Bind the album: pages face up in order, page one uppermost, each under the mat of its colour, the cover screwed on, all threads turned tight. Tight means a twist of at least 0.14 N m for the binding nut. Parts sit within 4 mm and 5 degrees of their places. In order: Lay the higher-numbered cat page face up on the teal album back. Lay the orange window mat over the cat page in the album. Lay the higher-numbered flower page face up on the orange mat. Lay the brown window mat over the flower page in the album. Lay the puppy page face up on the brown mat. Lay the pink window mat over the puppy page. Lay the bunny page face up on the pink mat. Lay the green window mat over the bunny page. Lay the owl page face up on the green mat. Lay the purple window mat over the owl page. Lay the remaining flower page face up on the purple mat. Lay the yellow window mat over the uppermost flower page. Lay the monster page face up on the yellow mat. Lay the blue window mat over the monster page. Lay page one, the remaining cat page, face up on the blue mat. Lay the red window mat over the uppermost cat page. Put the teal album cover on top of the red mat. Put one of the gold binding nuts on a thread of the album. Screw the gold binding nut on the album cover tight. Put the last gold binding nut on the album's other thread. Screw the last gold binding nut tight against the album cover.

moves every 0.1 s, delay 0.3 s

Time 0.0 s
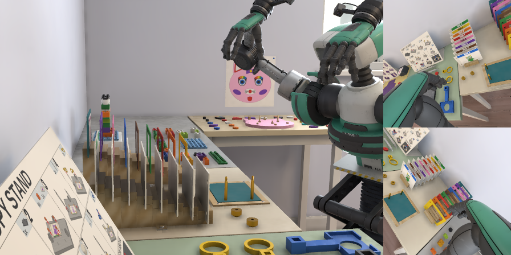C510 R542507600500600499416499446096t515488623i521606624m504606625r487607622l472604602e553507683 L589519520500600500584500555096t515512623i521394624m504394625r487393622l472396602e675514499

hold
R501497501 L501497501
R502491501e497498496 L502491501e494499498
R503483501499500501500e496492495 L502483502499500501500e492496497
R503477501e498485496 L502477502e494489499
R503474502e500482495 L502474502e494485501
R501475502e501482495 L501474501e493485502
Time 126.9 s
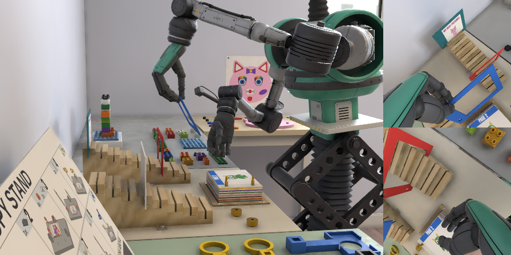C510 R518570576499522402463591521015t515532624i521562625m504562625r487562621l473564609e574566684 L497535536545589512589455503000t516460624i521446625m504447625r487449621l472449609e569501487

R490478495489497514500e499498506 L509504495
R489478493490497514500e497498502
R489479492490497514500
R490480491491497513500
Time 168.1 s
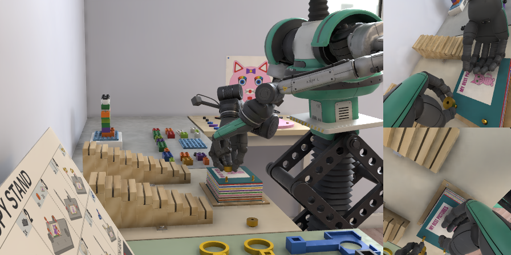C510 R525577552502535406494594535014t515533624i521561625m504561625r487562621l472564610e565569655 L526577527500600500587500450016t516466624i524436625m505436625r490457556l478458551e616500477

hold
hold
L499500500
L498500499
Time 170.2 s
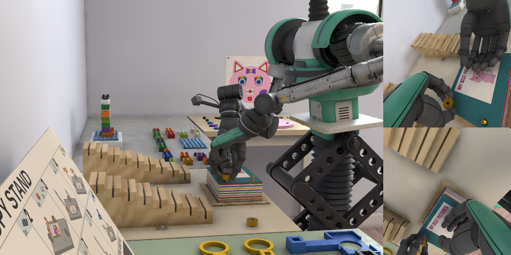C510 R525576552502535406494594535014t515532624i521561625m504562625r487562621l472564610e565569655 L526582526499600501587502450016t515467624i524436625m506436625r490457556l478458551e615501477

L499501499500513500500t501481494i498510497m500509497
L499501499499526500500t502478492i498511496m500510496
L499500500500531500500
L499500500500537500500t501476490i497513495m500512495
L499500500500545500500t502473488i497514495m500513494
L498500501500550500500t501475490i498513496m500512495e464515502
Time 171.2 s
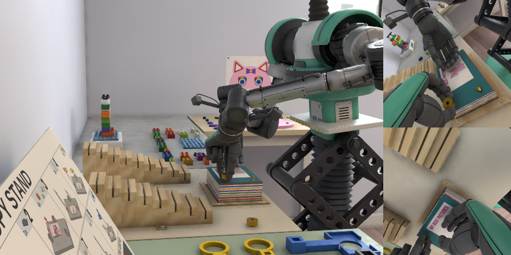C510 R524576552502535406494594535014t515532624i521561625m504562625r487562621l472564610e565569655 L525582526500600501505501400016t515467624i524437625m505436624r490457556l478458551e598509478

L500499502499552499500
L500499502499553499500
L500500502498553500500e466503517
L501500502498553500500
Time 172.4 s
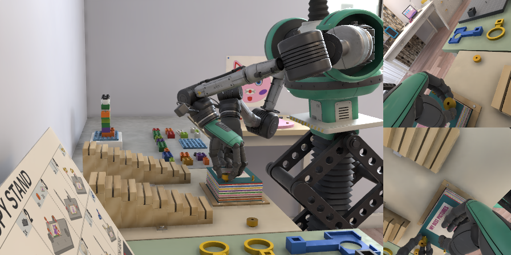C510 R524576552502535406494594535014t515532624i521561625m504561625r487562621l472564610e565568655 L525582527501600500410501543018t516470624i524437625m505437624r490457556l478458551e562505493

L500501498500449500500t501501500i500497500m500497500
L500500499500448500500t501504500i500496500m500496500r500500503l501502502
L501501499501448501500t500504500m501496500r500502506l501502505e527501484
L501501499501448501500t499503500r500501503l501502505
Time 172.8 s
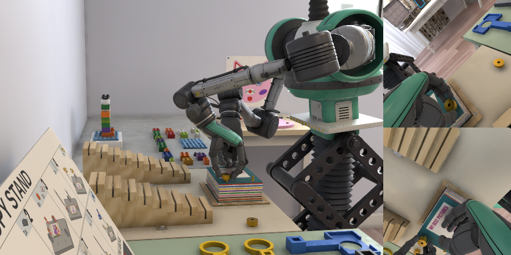C510 R525576552502535406494594535014t515532624i521561625m504561625r487562621l472564610e565568655 L525581527500600499401500483023t516473624i524434625m505435624r490457556l478458551e567506489

L500501499500448501500r500502505l500501503
Rm500508501 L500500499500448500500i500499501m501499501r500501504l500500502
L501500500501448500500r500501504l500500502
L501501500501448501500
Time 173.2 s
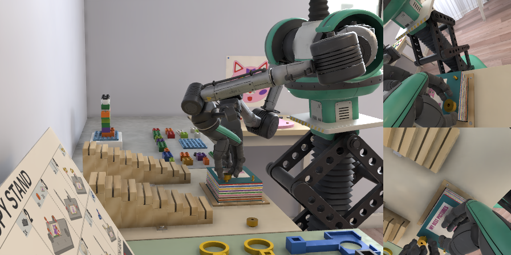C510 R525576552502535406494594535014t515532624i521561625m504562625r487562621l472564610e565569655 L525581526500600499441499420031t515476624i524431625m506431624r490459561l479461556e580506482

L500501500500448501500r500500502l500500502
L500501500500449501500
L500500501500451501500
L501501501500454501500t500495500i499506500m500505500
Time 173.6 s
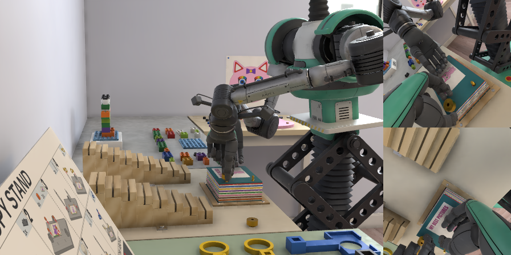C510 R525576552502535406494594535014t515532624i521561625m504562625r487562621l472564610e565569655 L526581526500600499513499401032t515477624i524430626m506430625r490460565l479461558e598505477

L500500501500460501500t500490500m500510500
Rm499508502 L500500501501464501500i500507500m500506500
L499500500501472501500t500496500i500506499m500500499
L500500500500485501500t500498499i500503499m499505498
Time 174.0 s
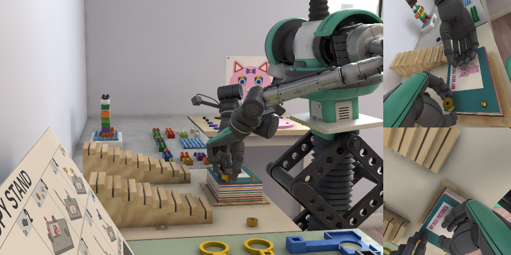C510 R525576552502535406494594535014t515532624i521561625m504562625r487562621l472564610e565569655 L526581527500600499571499430023t515472624i524434626m507433626r490459566l478461559e612502477

Lt502487495i499507497m499512495r500500498l501500499
Lt502479492i498510496m499515494r500500497l501499497
Rm500507501 Lt503478492i498511496m500515494
L500499499500507500500t503474490i498513496m499517493r500500497l501500497
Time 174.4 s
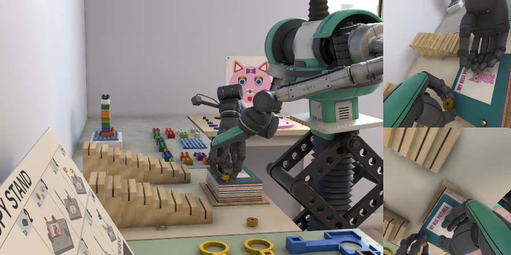C510 R524576552502535406494594535015t515532624i521561625m504562626r487562621l472564610e565569655 L526581527500600499587500451018t515468624i524438625m506434626r490459566l479461559e615502477

Rm500506500 L500499499500520499500t503473489r500500497l500500498
L500500499500530499500i497514495r500500497l500500498
L500500499500536500500t501474489r500500497l500500498
L500499499500543500500l500499498e474503499
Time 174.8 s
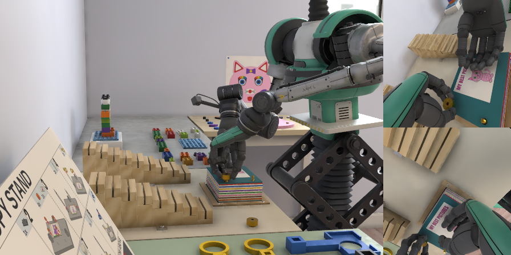C510 R525576552502535406494594535014t515532624i521561625m504562625r487562621l472564610e565569655 L526581527500600499580499440015t517467624i524438625m505435626r490459562l479460555e613502477

L499499499500549500500t500475489r500499497l500499498
L499499499500552500500
L499499500500552499500e455505506
Rm500508502 L499499500500552499500t499474489m501516493r499499498l500499499
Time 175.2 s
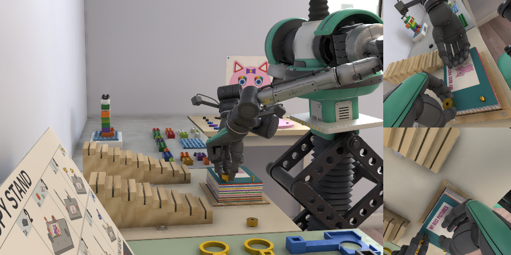C510 R524576552502535406494594535014t515532624i521561625m504561625r487562621l472564610e565568655 L526581526500600499531499405015t517467624i523438625m505436625r490459559l479460553e603503477

L499499500500552499500t499477491i498512496m501514494
L499499500500552499500t498479492i499511496m501513495l500499499e457503515
L499499500499553500500t499476490i499512496m500514494r500499499
L499499501499553500500t499473488i498513495m500515493
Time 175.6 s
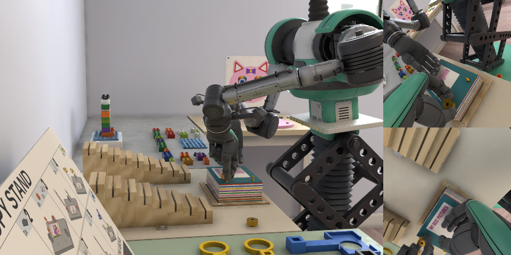C510 R524576552502535406494594535014t515532624i521561625m504562625r487562621l472564610e565569655 L525582526500600500456499410015t517468624i523439625m506436625r490458556l478459551e584506480

L500499501499552499500e470499516
L500499501499552499500
Rm499507501 L500499501499552500500e479495513
L500499501499552500500
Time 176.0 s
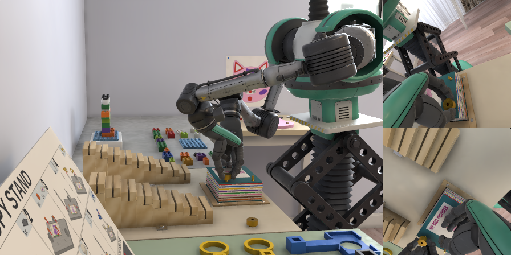C510 R525576552502535406494594535014t515532624i521561625m504562625r487562621l472564610e565568655 L525582526500600500406500467016t515468624i523440625m507436625r490457556l478458551e569507487

L500499502499545500500t500481493i499507497m499510496
L501499501t500495499i500502500m500502500
L501499501500498500500t500501500i500499500m500499500
L501499500500473500500t499501500i500499500m500499500e504500497
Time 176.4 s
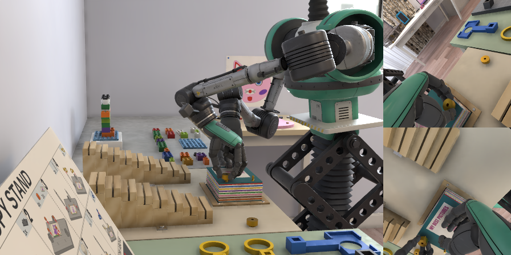C510 R524576552502535406494594535014t515532624i521561625m504562625r487562621l472564610e565569655 L525582526500600500408500539016t515469624i523439625m507436625r490457556l478458551e562505492

Rm500507502 L501500500500456501500t499501499i500498499m500498499
L501500500500449501500t500501500i500498500m500498500
Rm500507501 L501500500501449500500t501505500i499494500m500495500r500501502l500501501
L501500499501449500500t501505500i500494501m500496500r500503503l501503503e525500485
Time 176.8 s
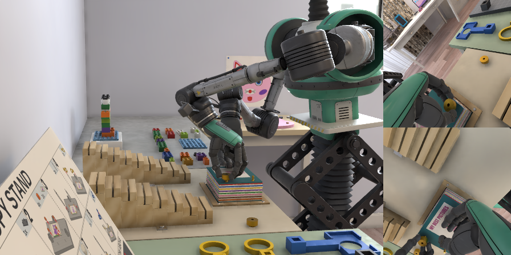C510 R524576552502535406494594535014t515532624i521561625m504562625r487562621l472564610e565568655 L525581527500600499400500509021t515472624i524437625m507434626r490457556l478458551e564505491

L500500499501448501500r500502506l500501504
Rm500507501 L500500500501448501500t500501500r500501504l500501503
L501500500501449500500l501501506
Rm500507501 L501500500501449500500r500500502
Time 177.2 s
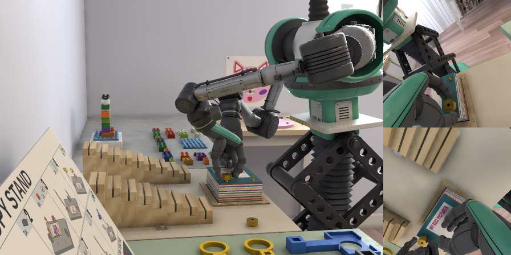C510 R524576552502535406494594535014t515532624i521561625m504562625r487562621l472564610e565568655 L525581527500600499422499438032t515477624i524431625m507430626r490460559l478460553e575506485

L501501500500449501500r500500502e543493488
L500501500500449501500r500500502
L500500500500449501500r500500502
L501500500500451501500r500500502
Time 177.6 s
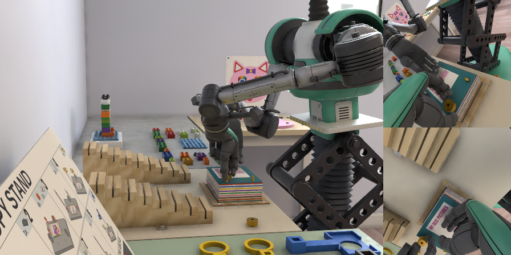C510 R525576552502535406494594535014t515532624i521561625m504561625r487562621l472564610e565568655 L526581526501600499486499401032t515477624i524431626m507430626r490460563l479461559e592505478

L500500501500453501500t500498500i500504500m500503500r500500502
L500501501500458501500t500492500i500506500m500509500
L500500501500463501500t500489501i500506500m500506500
L500500501501468501500t500499500i500502499m500501499
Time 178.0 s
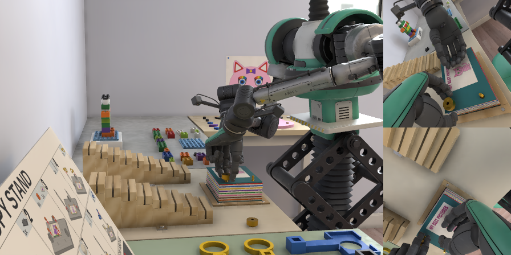C510 R525576552502535406494594535014t515532624i521561625m504561625r487562621l472564610e565568655 L526581526501600499556498417031t515476624i524431626m507430626r490460565l479461559e608503477

L500500500501480501500t500497498i499504498m499503497r500500499l500499499
Lt502486494i498509497m499509496r500500497l500500498
Lt502478491i498512496m499512495l501500497
Rm499508502 Lt501484494i499510497m500510496r500500497l501500497
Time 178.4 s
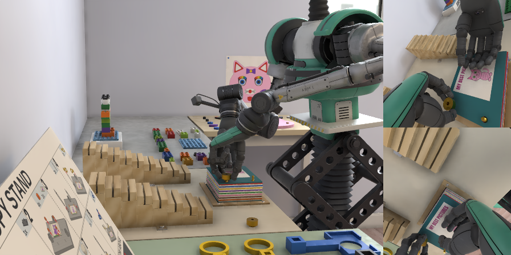C510 R525576552502535406494594535014t515532624i521561625m504561625r487562621l472564610e565568655 L526581527500600500586500449021t515470624i524436625m506434625r490460566l479461559e614502477

L500500500500502500500t502481493i498512496m500512495r500500497
L500500499499513500500t501483494i498511497m500511496r500500497l500500498
L500500499499526499500t501486495i498509497m500509496r500500497l500500498
L500500499500534499500t501484494i499510497m500510496l500500498
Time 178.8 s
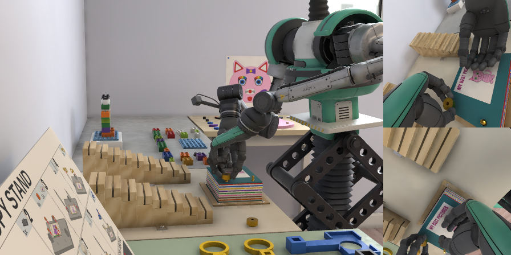C510 R524576552502535406494594535014t515532624i521561625m504562626r487562621l472564610e565568655 L526581527500600500586500449016t516467623i524437625m506435624r490460562l479461556e615502477

Rm500507501 L500500499500541500500t501481493i498512496m499512495r500499497l500499498
L500499499500547500500t501478491i498513495l500499498
L499499500500550500500m499513495e461504502
L499499500500552499500t502476490i498515495m500515494r499499499l500499499
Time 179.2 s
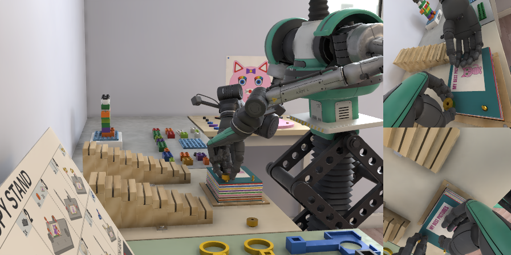C510 R524576552502535406494594535014t515532624i521561625m504562626r487562621l472564610e565568655 L526581526500600499554499416016t516468623i524437625m506435624r490460559l479460553e608503477

L499499500500553499500t502475490
L499499500500553499500t502477491i498514496m500514495r500499499l500499499e454505511
Rm500506500 L499499500500552500500t502476491i498513496r500499499l500499499
L499499500499552500500t502474489r500498499
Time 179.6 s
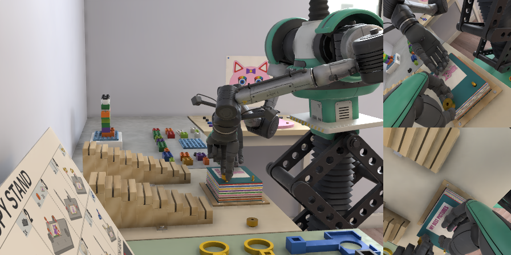C510 R524576552502535406494594535014t515532624i521561625m504562626r487562621l472564610e565568655 L526582526500600499481499402016t515468623i523439624m506436624r490459557l478459552e591505479

L499499500499552500500i498513495e462500517
L499499500499552499500
Rm500508502 L499500501498553499500
L499500501498553500500e476496515
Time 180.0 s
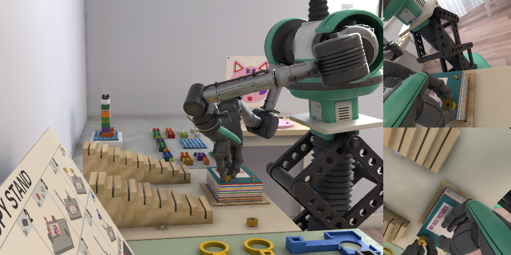C510 R524576552502535406494594535014t515532624i521561625m504561624r487562621l472564610e565569655 L525581526499600500418500443016t515469623i523439625m506437625r490457556l478458551e574507485

L500499501499552500500
L500499501499551500500t501477491i498511496m500511495
L500500501499533500500t500490497i499505498m500505498
L501499501499508500500t500501500i500499500m500499500
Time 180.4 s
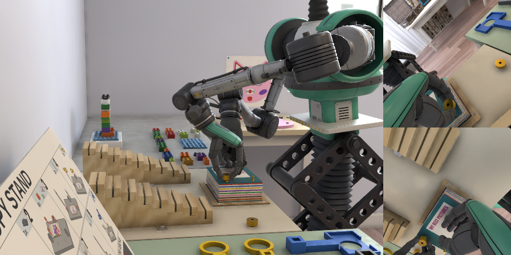C510 R524576552502535406494594535014t515532624i521561625m504562625r487562621l472564610e565568655 L525581526500600500401500517016t516469623i523439625m506437625r490457556l478458551e564505491

L501499500500482500500i500499500e503499498
L501500500500461501500t500501500i500498500m500498500
L500500499500451501500t500500499i500498500m500497500
L500501499501449500500t500503500i500495500m500496500e519503487
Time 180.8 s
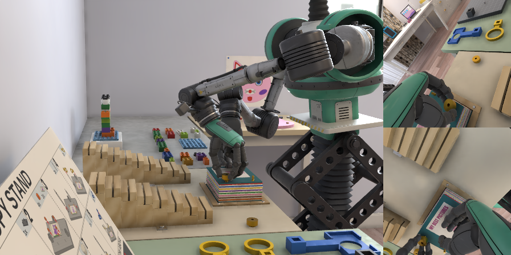C510 R525576552502535406494594535014t515532624i521561625m504562625r487562621l472564610e565568655 L525581527500600499406501533020t516472624i523438625m506436625r490457556l478458551e563505492

Rm499508502 L500501499501448501500t500504500i500494500m500496500r500501502l500501501
L500500499500448501500t500504500r500502506l501502505
L501499500501449500500t499502500r500502504l500502504
L501500500501449500500r500502506l501501506e537497484
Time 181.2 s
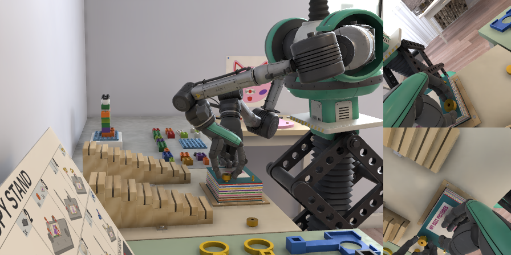C510 R525576552502535406494594535014t515532624i521561625m504562625r487562621l472564610e565569655 L525582527500600499408500461027t516475624i524433625m506432625r490457556l478458551e570507487

Rm500507501 L501501500501448501500t500500501r500501505
L500500500500448501500l501500504
Rm500506500 L501500500500448501500r500500502
L500500500501448501500r500500501
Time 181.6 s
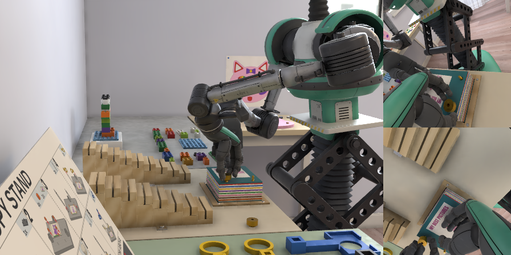C510 R524576552502535406494594535015t515532624i521561625m504562626r487562621l472564610e565568655 L525581527500600499460499408031t515477624i524430625m506431625r490460564l479461558e585506480

L500501500501450501500
L500500500500452501500t500499500
L500500501500456501500t500493500i500505500m501506500
L500500501500461501500t500489500i500510500m501510500
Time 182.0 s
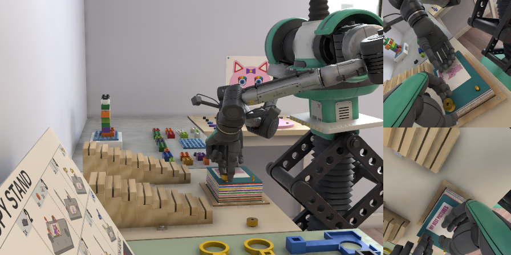C510 R525576552502535406494594535014t515532624i521561625m504561625r487562621l472564610e565568655 L526582526501600499534499406031t515477625i524430625m506431625r490460566l479461559e603504477

L500500501500465501500t500493498i500502499m500503499l500500499
Rm499508502 L500500501500475501500t501486495i499504498m499506496r500500497l500500497
L500500500500488501500t503476490i498509496m499511494
Lt504476490i498511496r500500497l501500497
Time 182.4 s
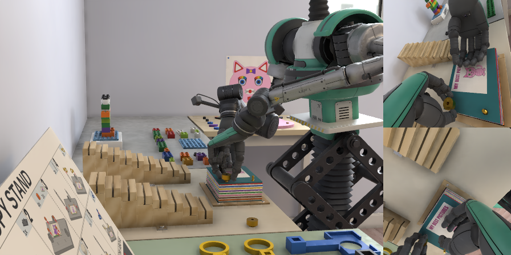C510 R524576552502535406494594535014t515532624i521561625m504561625r487562621l472564610e565568655 L526581527501600499581499442020t515470625i524435625m507434626r490460566l479461559e613502477

Lt504475490i498514496m500514495r500500497l501499498
Lt503479493i498512497m500513496l501499498
Rm500507501 Lt502484495i499509498m500510497r500500497l500500498
L499499500l500500498
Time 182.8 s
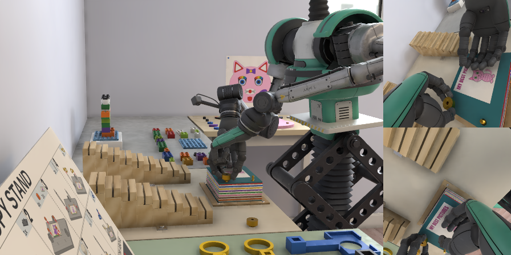C510 R524576552502535406494594535014t515532624i521561625m504562626r487562621l472564610e565568655 L526582527500600499587500451018t515467623i523435624m506434624r490460562l479460556e615502477

L499499501r500499497l500500498
Lt502482494l500499498
hold
Lr499499498l500499499
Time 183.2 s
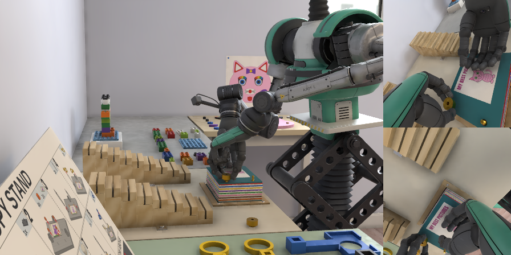C510 R524576552502535406494594535014t515532624i521561625m504562625r487562621l472564610e565568655 L526581527500600499587500450018t515468624i524436625m507435625r490460559l479460553e614502477

hold
L500499500500503500500
L500499500500515500500r500498499l500500499
L500499500500528499500
L500499500500534499500
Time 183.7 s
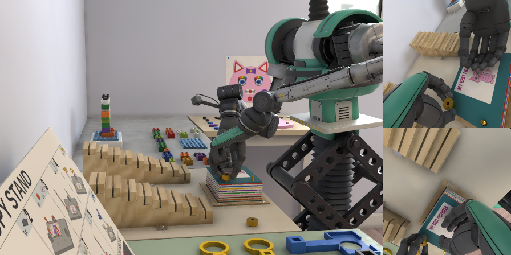C510 R524576552502535406494594535014t515532624i521561625m504562625r487562621l472564610e565568655 L526581527500600499586500449018t515468624i524436625m507435625r490458556l478458551e614502477

L500499500500541500500
L500499500500547500500e468503500
L500499501501551500500t502481493i498509497
L499498501500552500500t503478492i498510497m499511496
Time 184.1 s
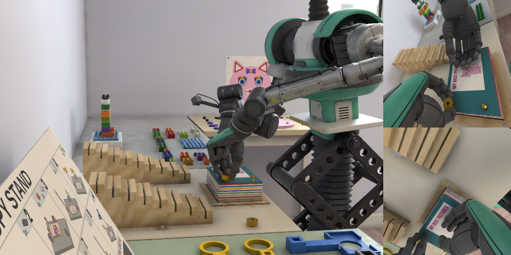C510 R524576552502535406494594535014t515532624i521561625m504562625r487562621l472564610e565568655 L526582526500600498553499415018t515468624i524436625m507435625r490457556l478458551e608503477

L500499501500552500500t503476490i498511496m499511495
L500499501500552499500t503473489i499512496m499512495e456504511
Rm500507501 L500498501499553499500
L500498501499553500500
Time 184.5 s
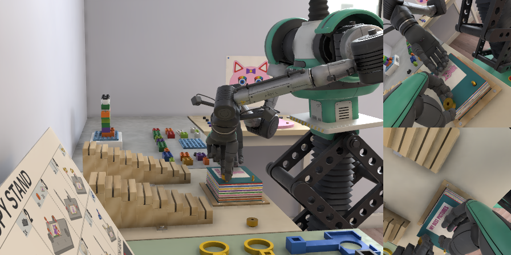C510 R524576552502535406494593535014t515532624i521561625m504562625r487562621l472564610e565568655 L525582526499600499480499402017t516468624i523436625m506436625r490457556l478458551e590506479

L500499501499552500500e463500517
L500499501499552499500
L501499500498553499500t500473488m501510495
L501499500499553500500e478496514
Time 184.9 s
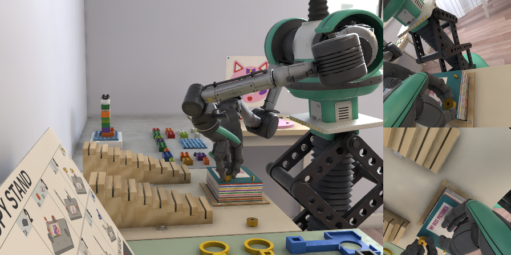C510 R524576552502535406494593535014t515532624i521561625m504562625r487562621l472564610e565569655 L525582527499600500417499444016t517468624i524438624m505437625r490457556l478458551e573507485

L501499500499552500500
L501499500499549500500t499478491i498508497m500508496
L501499500499530500500t499492498i499503499m500503499
L501499499499506500500t500501500i500499500m499500500
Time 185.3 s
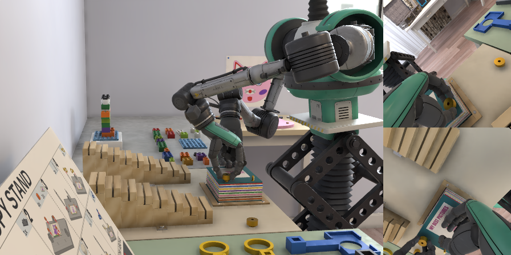C510 R524576552502535406494594535014t515532624i521561625m504562625r487562621l472564610e565568655 L525582527500600500402500519016t517468624i524437624m506437625r490457556l478458551e563505491

L501499499499480501500t500501500i500499500m500499500
L501499499500460501500t500501500i500498500m500498500e509502493
L501500499500450501500t500500499i500498500m500497500
Rm500508501 L500500498500448500500t501502499i500496500m500496500
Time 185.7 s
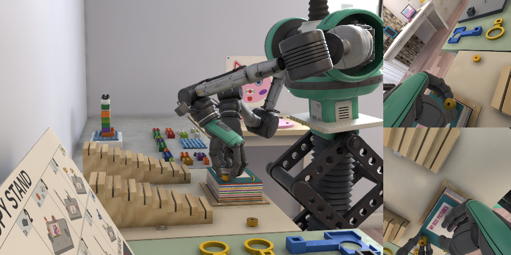C510 R524576552502535406494594535014t515532624i521561625m504562625r487562621l472564610e565568655 L525581527500600500405500532021t517471624i524436624m505436625r490457556l478458551e563506492

L500501499501448500500i500499500e525501485
L500501499501448501500
L500500499500448501500t499502500i500500501r500501502l500501501
L501501499500448500500t499502501i500498501m501499500r500502504l500501504
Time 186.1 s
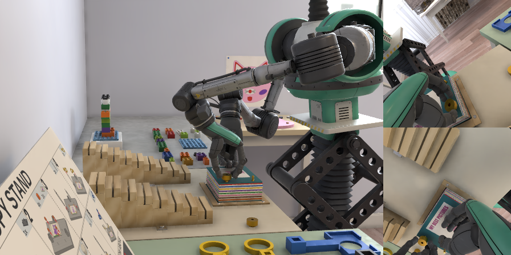C510 R525576552502535406494594535014t515532624i521561625m504562625r487562621l472564610e565569655 L525581527500600500409500459026t517474623i524433624m505432625r490457556l478458551e570507487

Rm499508502 L501501500500448501500t498502501r500501503l501503504
L500501500501448501500i499498500m501499500r500501506l501501505e546493486
L500500500501448501500
L500500500500448501500l501500503
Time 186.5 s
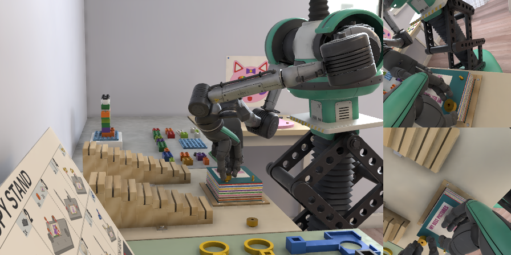C510 R525576552502535406494594535014t515532624i521561625m504562625r487562621l472564610e565568655 L525581527500600499462499408030t516476624i524432625m506431625r490458559l478460554e586507480

Rm500507501 L501501500500449501500r500500502l500500502
Rm500506501 L501501500500451501500t499499500i500501500r500501503l500500502
L500501500500456501500t499493500i500506500m500506500
L499500501501462501500t500494500m500505500
